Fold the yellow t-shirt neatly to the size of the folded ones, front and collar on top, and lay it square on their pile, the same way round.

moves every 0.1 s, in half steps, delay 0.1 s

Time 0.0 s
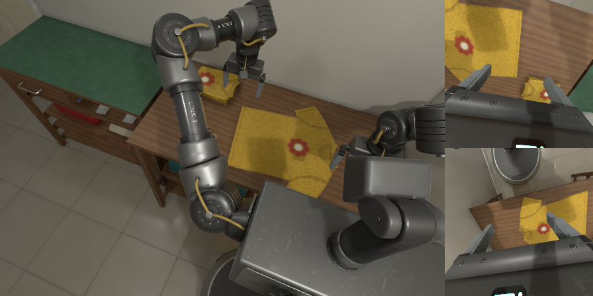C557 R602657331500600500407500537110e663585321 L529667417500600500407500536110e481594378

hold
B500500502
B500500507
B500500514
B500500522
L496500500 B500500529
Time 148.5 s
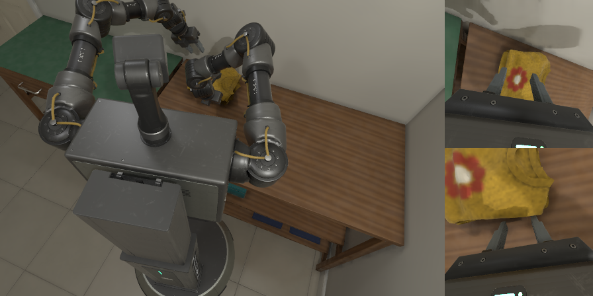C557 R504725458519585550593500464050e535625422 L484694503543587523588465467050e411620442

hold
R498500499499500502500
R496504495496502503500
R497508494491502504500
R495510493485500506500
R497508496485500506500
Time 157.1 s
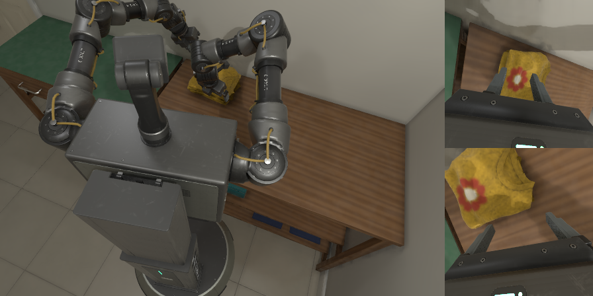C557 R506709456515592537582510444108e545613418 L484694503543587523588465467050e411620442

R500482532491530520500
R500482532491530520500
R499484534492530518500e514500499
R500486532492530518500
R500488532492530518500
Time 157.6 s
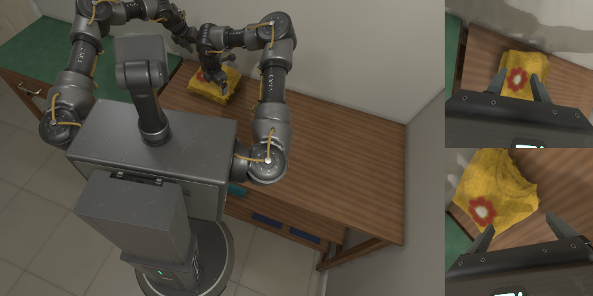C557 R506706463509596528564516425108e549614418 L484694503543587523588465467050e411620442

R500490532492530518500
R499494534494530519500
R501496535494530519500
R502498533492530518500
R500498532492530518500
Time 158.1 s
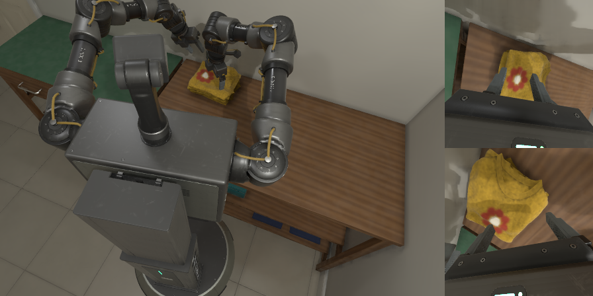C557 R506704472499598520539519410108e551617419 L484694503543587523588465467050e411620442

R499500534492530518500
R501500535493530521500
R501502535491530520500
R501502535492530518500
R499504534492530518500
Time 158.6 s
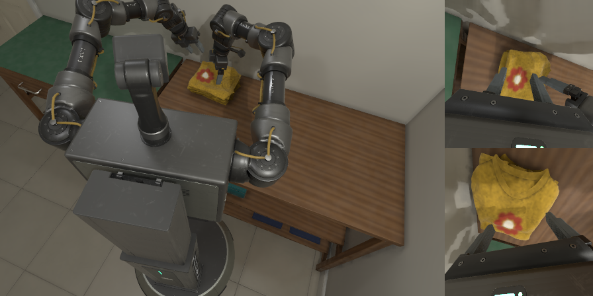C557 R506704481486598514509515402108e550624421 L485694503543587523588465467050e411620442

R501504535494530519500
R501504535494530519500
R501504535492530518500
R501506535492530518500
R501508535492530518500
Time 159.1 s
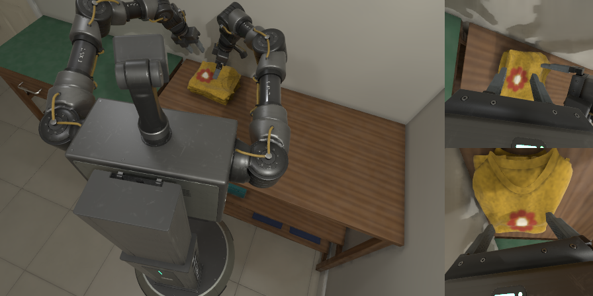C557 R507705490474596512481507402108e546631423 L484694503543587523588465467050e411620442

R501510535492530518500
R503512536492530518500
R503512536493528517500
R502512533495526518500
R501510531496524516500
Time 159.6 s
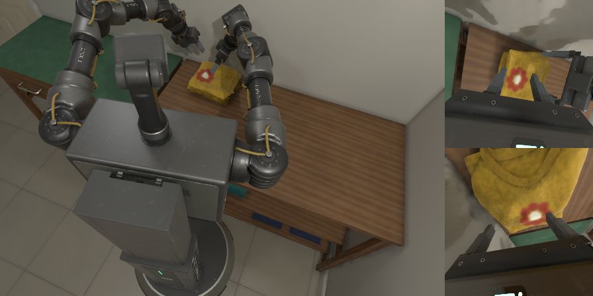C557 R507708498462592514457496410108e535639424 L484694503543587523588465467050e411620442

R504512525495522513500
R502508522497516510500
R502508517498512508500
R500504512500508504500
R501504507499506502500e507502499
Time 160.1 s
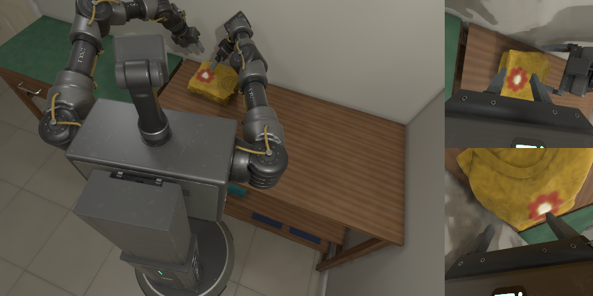C557 R508710503457589516446489416108e533644424 L484694503543587523588465467050e411620442

hold
hold
hold
hold
R500502500
R500504500
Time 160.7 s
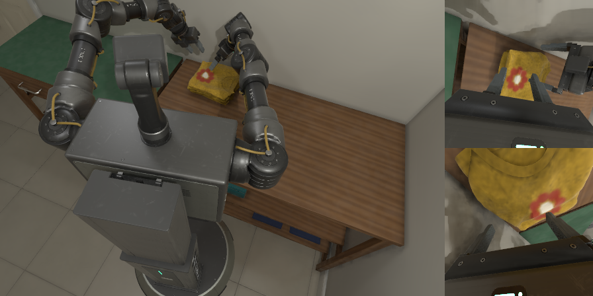C557 R508710504457589517445489417108e534644424 L484694503543587523588465467050e411620442

R500508500499500502500
R500510500
R500514500
R500514500
R500514500
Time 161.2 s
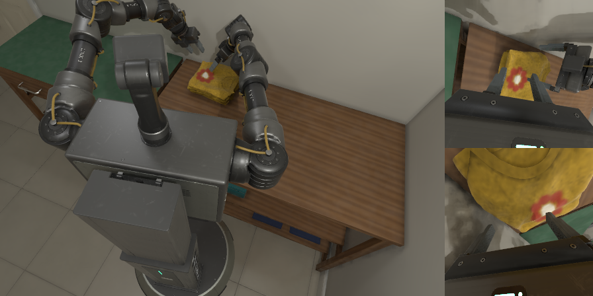C557 R508713504456588516445488417108e534646424 L484694503543587523588465467050e411620442

R500512500
R500512500
R500510500
R500512500
R500512500
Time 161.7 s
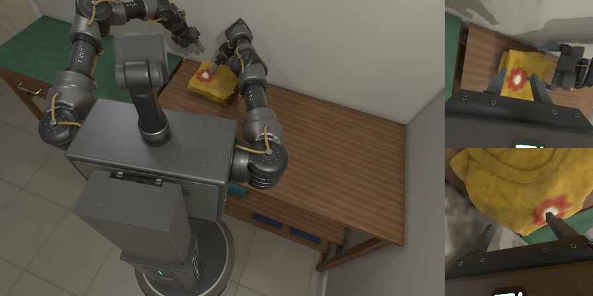C557 R508716504456588516445488417108e533648424 L484694503543587523588465467050e411620442

R501512498499498502500
R501512498
R501512498e512502500
R502512497
R505510496
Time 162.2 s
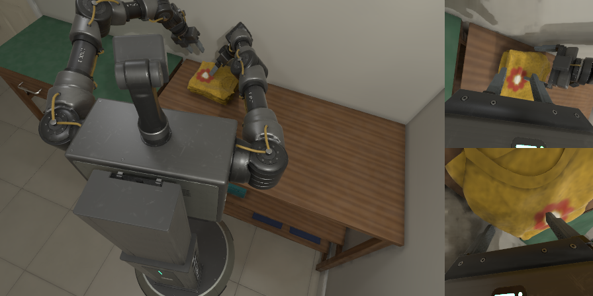C557 R508719503455588515446487417108e535650424 L484694503543587523588465467050e411619442

R506508494499500502500
R505506491
R504502489497498501500
R506498490497498501500
R507496488
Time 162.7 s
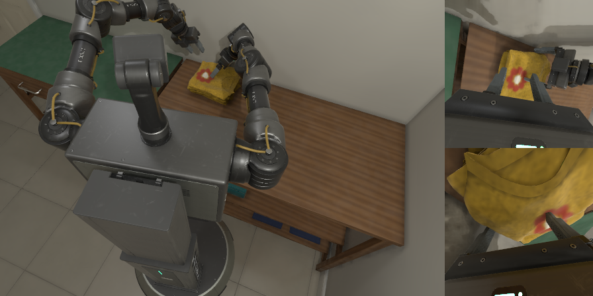C557 R509721502455588514447486417108e537649424 L484694503543587523588465467050e411620442

R507498488497498501500
R505498487
R505500487
R506498490
R507496488497500501500
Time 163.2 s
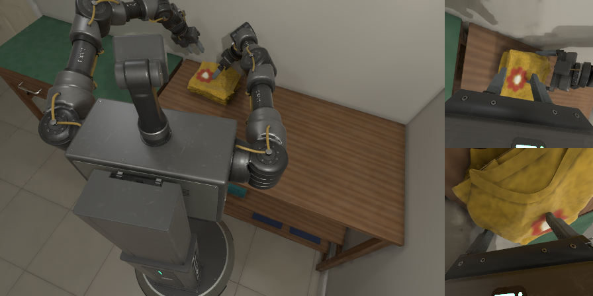C557 R510720499454588512448484416108e541647424 L484694503543587523588465467050e411620442

R507496488
R505496487
R504498489
R506496490499498502500
R505496487
